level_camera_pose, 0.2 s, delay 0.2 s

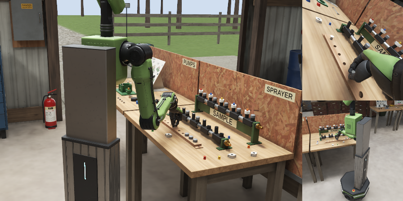R 156 709 2026, 0 100 0, 56 0 83, 3, tips 15 38 124, 23 54 125, 6 59 125, -10 41 61. Base. Camera 743, 0 27 96, 100 -2 0
R539677757500600500556500583003t500500500i500500500m500500500r500500500 B500500500

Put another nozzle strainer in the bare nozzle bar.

R540671756500600500558500581000t500504499i500499499m500497499r500500499
